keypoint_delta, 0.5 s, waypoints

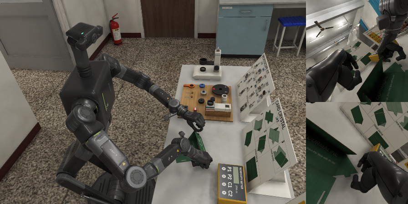R 162 1106 805, 4 100 -4, 100 -3 5, 14, tips 17 27 106, 18 68 108, 6 44 74, -10 40 66, -21 39 60. L 179 1015 965, 50 69 -52, -48 72 50, 0, tips 17 -34 107, 19 -53 108, 7 -43 74, -10 -40 66, -22 -39 59. Base. Camera 1119, -6 63 78, 100 9 0

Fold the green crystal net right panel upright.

R504510500488499498497502497t501500500i500500500m500500500r500500500l500500500 L502504499500500500500500500t500492500i500502500m500500499r500500500l500500500 B500500500
